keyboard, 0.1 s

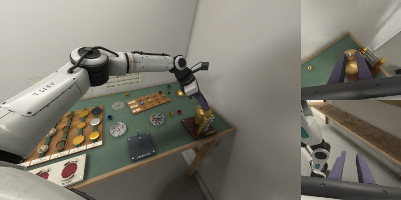R 212 658 19, -78 46 44, 49 0 87, 30. L 272 356 388, 65 75 -12, -18 0 -98, 26. Base. Camera 1360, 0 64 77, 100 0 0

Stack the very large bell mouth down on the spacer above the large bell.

L> r2
